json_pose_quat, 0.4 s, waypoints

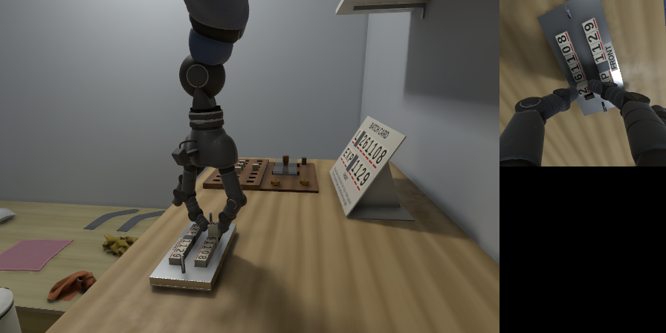R 235 -676 861, 1 -4 -100, 40 92 -3, 63, tips 0 -18 177, 15 17 178, -15 118 160. Base. Camera -299 -848 1122, 94 18 -27, 19 -98 -1
{"arm": {"position": [0.235, -0.676, 0.861], "rotation": [0.009, 0.204, 0.979, -0.018], "gripper": 0.063, "thumb": [0.000, -0.018, 0.177], "index": [0.015, 0.017, 0.178], "middle": [-0.015, 0.118, 0.160]}, "base": [0.000, 0.000, 0.000]}

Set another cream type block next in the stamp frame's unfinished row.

{"arm": {"position": [0.232, -0.677, 0.852], "rotation": [0.010, 0.203, 0.979, -0.018], "gripper": 0.048, "thumb": [0.000, -0.014, 0.176], "index": [0.015, 0.010, 0.176], "middle": [-0.015, 0.119, 0.160]}}
